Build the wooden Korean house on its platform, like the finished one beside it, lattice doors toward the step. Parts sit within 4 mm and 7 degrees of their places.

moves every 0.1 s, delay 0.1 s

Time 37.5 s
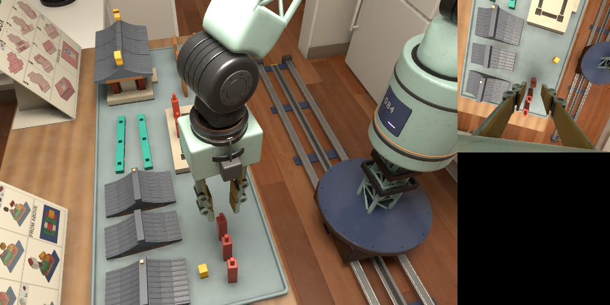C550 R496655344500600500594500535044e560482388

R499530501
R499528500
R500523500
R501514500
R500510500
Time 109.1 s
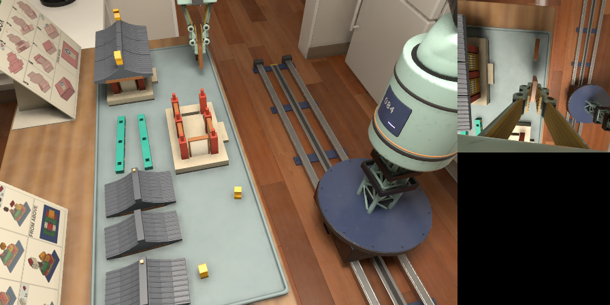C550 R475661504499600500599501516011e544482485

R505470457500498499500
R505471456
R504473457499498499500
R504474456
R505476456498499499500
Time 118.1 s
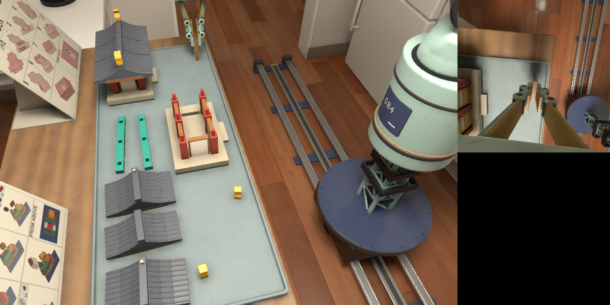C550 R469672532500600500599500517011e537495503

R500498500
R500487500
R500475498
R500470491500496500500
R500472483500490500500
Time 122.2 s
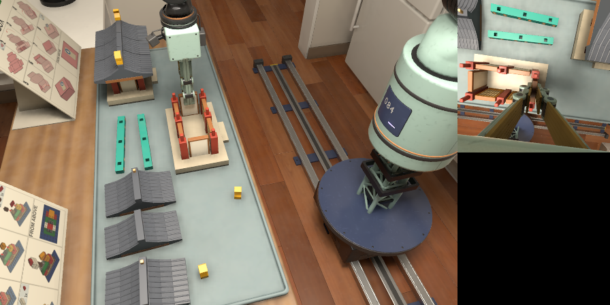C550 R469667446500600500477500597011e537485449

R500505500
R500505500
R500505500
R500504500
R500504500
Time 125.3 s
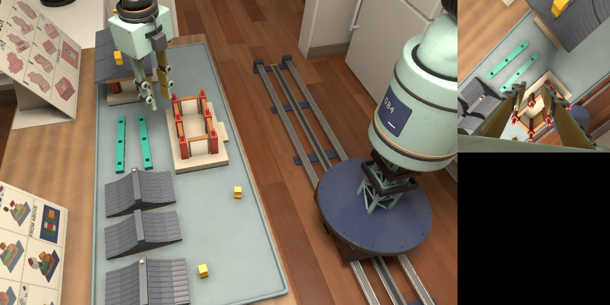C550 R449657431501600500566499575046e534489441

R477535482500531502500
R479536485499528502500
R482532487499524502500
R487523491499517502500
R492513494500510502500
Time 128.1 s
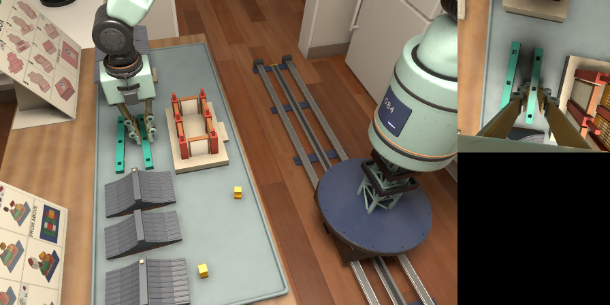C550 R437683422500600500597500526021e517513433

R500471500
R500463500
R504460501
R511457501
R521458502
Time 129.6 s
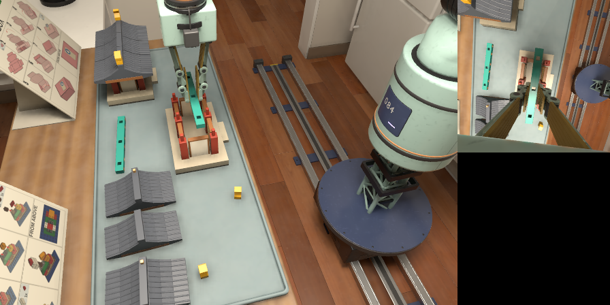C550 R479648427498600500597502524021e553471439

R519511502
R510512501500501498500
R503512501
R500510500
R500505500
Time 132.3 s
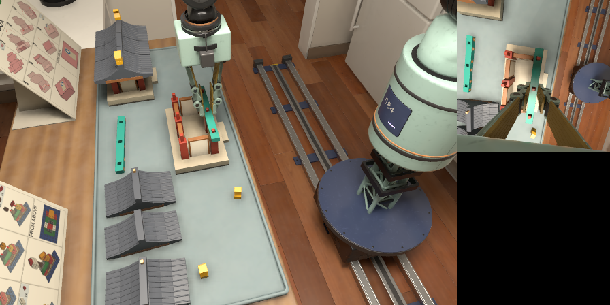C550 R485660427500600500597500523021e547476437

hold
hold
hold
R500497500
R500486500
R499474500
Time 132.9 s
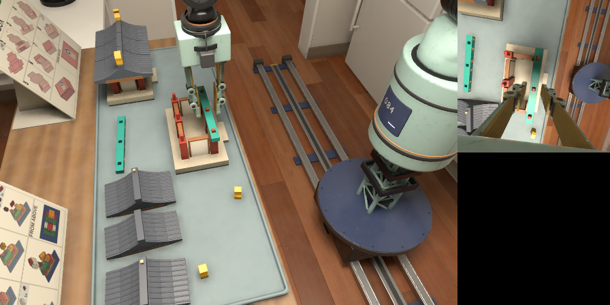C550 R485660427500600500597500523042e547476437

R493472499
R485478498
R473485497500501499500
R464489496
R459496495500501500500
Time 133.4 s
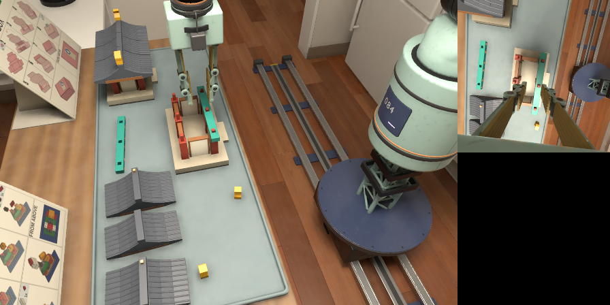C550 R478648427500600500597500523042e552472438

R459500495500501501504
R459505495500501501500
R458509495500501501500
R458515495500502502500
R459520495
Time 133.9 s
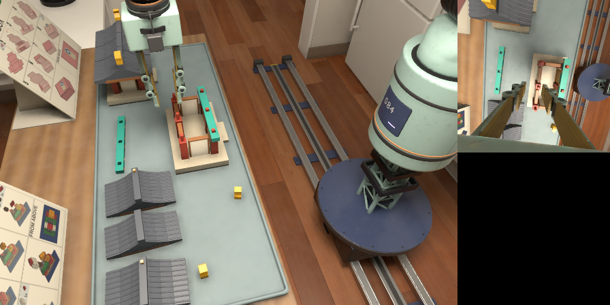C550 R456648424502600500598498521046e540483437

R459528494500501502500
R458534494500501502500
R458537495
R459536495500501503500
R464534495
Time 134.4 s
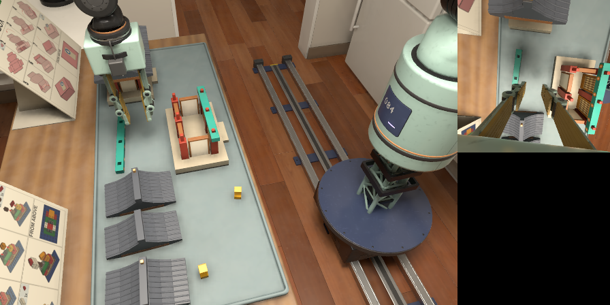C550 R434663421502600500598497519046e523504434

R469530496499501503500
R478521497
R486512498
R493504499
R497501500
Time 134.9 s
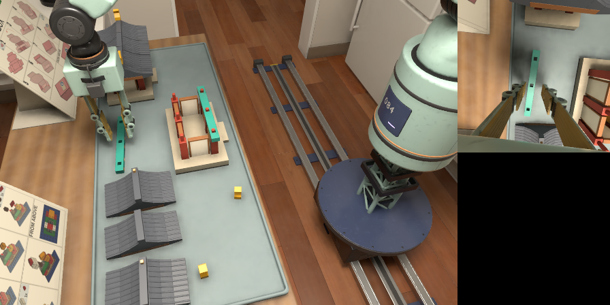C550 R420676419502600500598498518046e512521433

hold
hold
R500505499
R500510499
R500515500
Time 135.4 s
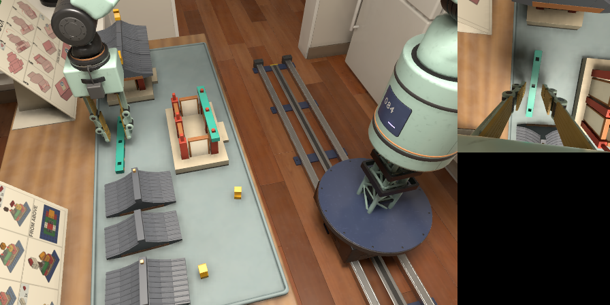C550 R420677419500600500598500518046e512521433

R500515501
R500512500
R500508500
hold
hold
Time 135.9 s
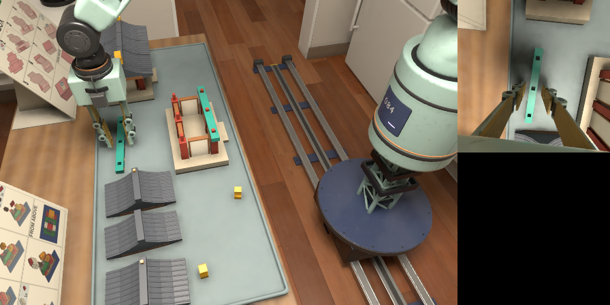C550 R420683419500600500598500518046e510524433

hold
R500500500500500500467
hold
hold
hold
hold
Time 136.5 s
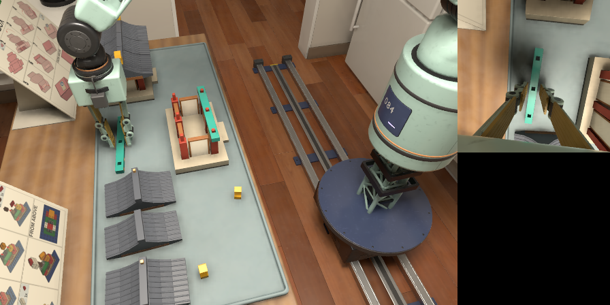C550 R419683419500600500598500518028e510524433

hold
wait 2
R500496500
R500489500
R504480500
R510475500
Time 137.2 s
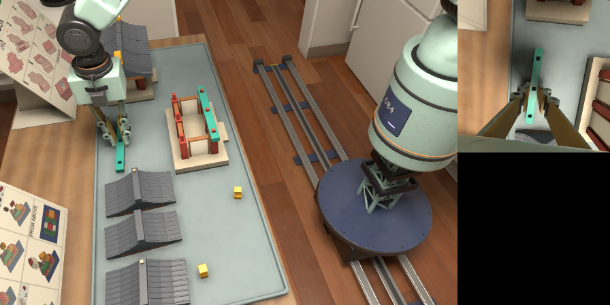C550 R419681419500600500598500518021e511523433

R520471501
R530468503501499499500
R537466503
R539467503500498498500
R539469503
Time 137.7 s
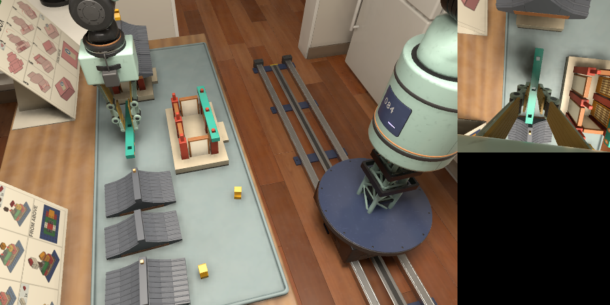C550 R432666420498600500598502519021e522505434

R538472503500499497500
R538476503500499497500
R539481503500498497500
R536488503
R532493503501499498500
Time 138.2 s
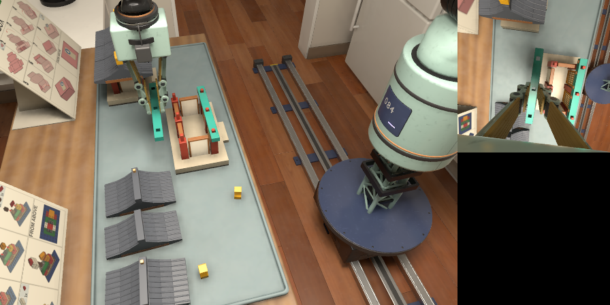C550 R452652422498600499598502522021e538485435

R525498502501499498500
R517502501
R509506501
R504510500
R500510500
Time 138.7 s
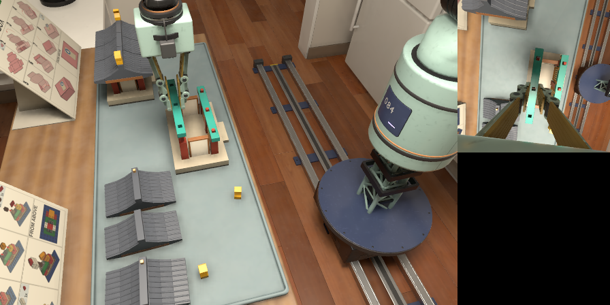C550 R464651423499600500597500523021e544480436

hold
R500501500
hold
hold
R500501500
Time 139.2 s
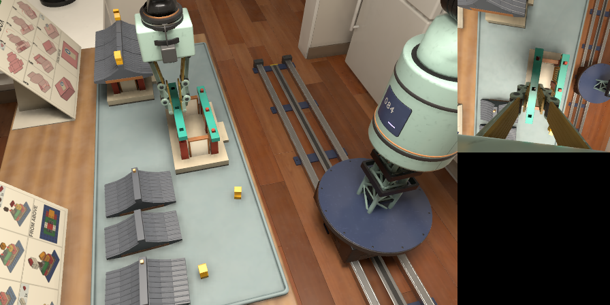C550 R464654423500600500597500523021e542481435

R500502500
R500504500
R500505500
R500506500
R500506500
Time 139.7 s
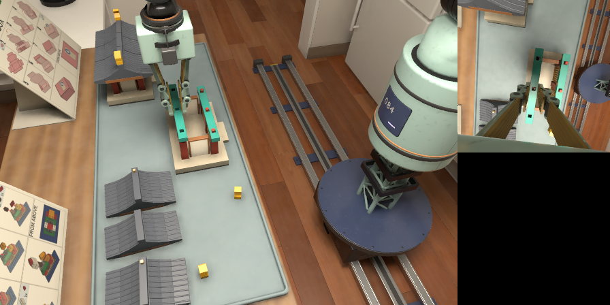C550 R464655423500600500597500523021e541482435

R500505500
R500505500
R500505500
R500505500
R500505500
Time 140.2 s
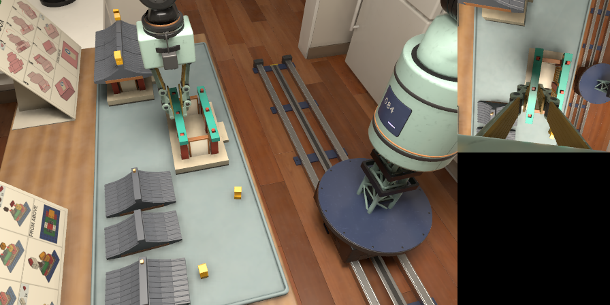C550 R464658423500600500597500523021e540484435

R500505500
R500504500
hold
hold
hold
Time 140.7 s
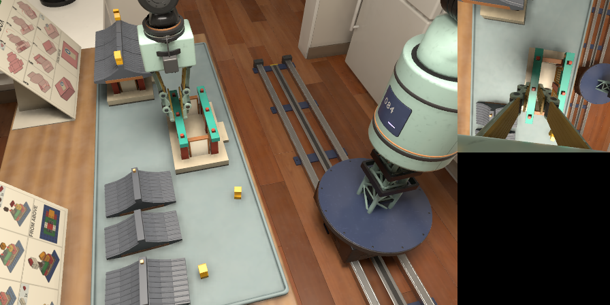C550 R464660423500600500597500523021e539485435

R500501500500500500521
hold
hold
R500500500
hold
hold
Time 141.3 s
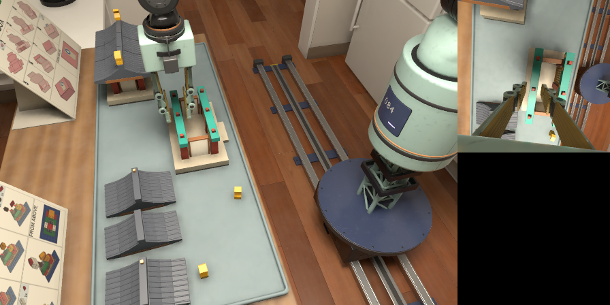C550 R464661423500600500597500523042e538485435

R500495500
R500485500
R499479495
R497482487
R495489475
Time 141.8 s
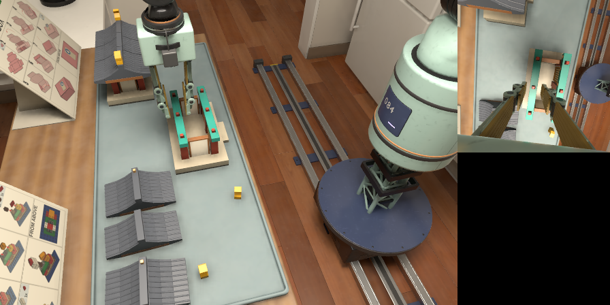C550 R464655422500600500597500523042e541482435

R492493462500499499500
R490496454
R490500451500499500500
R490503451500499501497
R489505451499499501500
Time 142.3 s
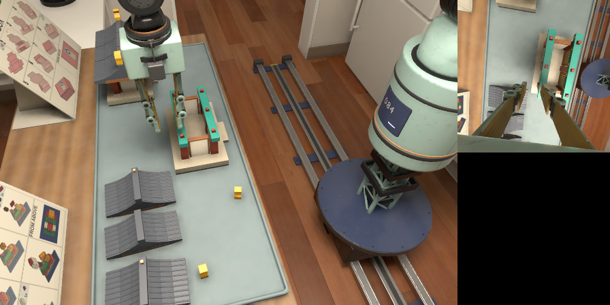C550 R460651399501600501597499524042e541486420

R489510451
R490513452499499501500
R490515451499498501500
R489517451
R489518452498499501500
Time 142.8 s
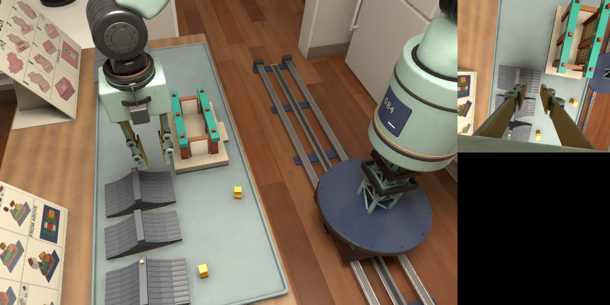C550 R455656376501600502597499526039e537494407

R490518451498499501500
R490516454
R491515460
R493511469498499501500
R495506479
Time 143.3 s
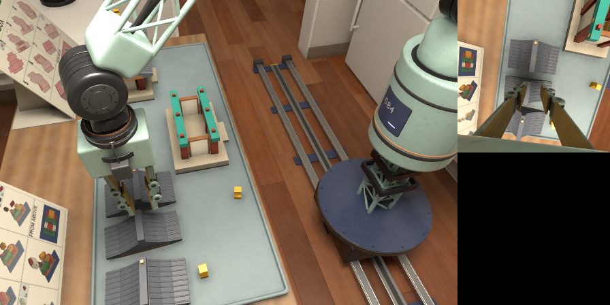C550 R450665351501600501596499527039e532509392

R498503488
hold
hold
hold
hold
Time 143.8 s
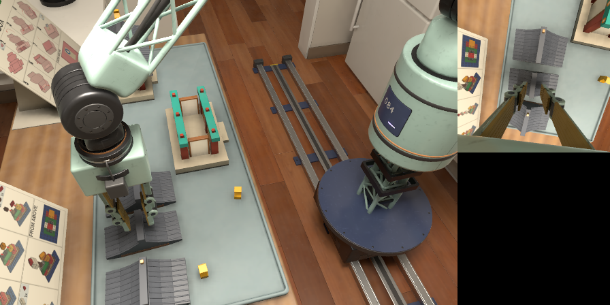C550 R449667344500600500596500528039e532512389

R499504500
R499508501
R499511501
R500511501
R500509500
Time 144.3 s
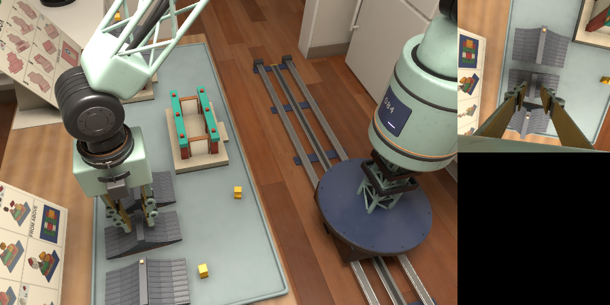C550 R448670345500600500596500528039e531513389

R500507500
hold
hold
R500499500500500500469
hold
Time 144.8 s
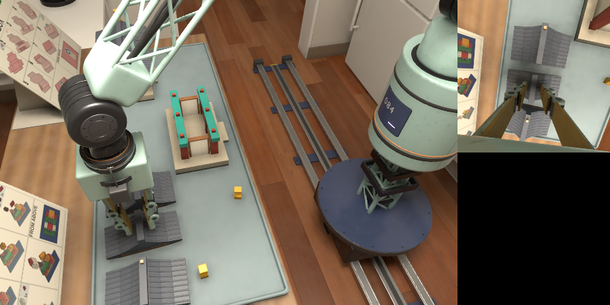C550 R448673345500600500596500528039e530515388

hold
hold
hold
hold
hold
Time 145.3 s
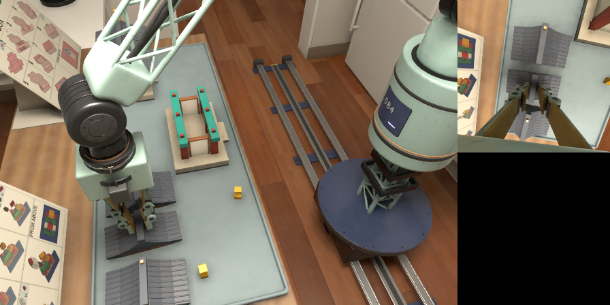C550 R448673345500600500596500528015e530515388

hold
R500499500
R500492500
R500482500
R500473500
R501470501
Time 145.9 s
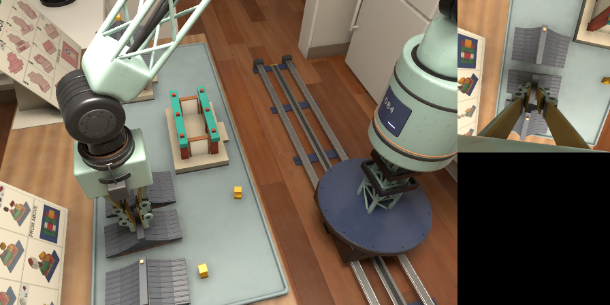C550 R448669345500600500596500528015e531513389

R503467507
R506467517
R509469529
R513472539500501499500
R514474544
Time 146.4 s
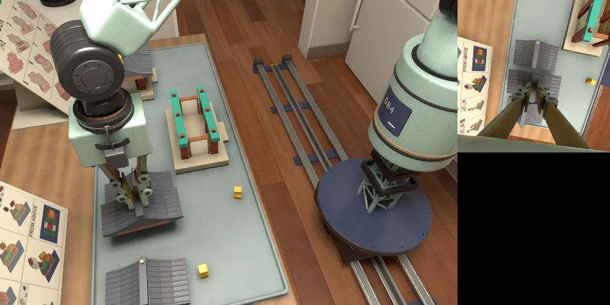C550 R451651354499600499596501528015e539496399

R515477545
R515480545502501498500
R515483544
R514486544502501499500
R514490545
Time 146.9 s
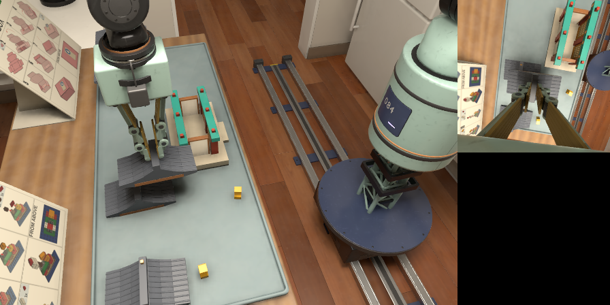C550 R458641375499600499596501526015e546484411

R515492545501501499500
R515494545
R515496545501501499500
R514498545502501499500
R514501544
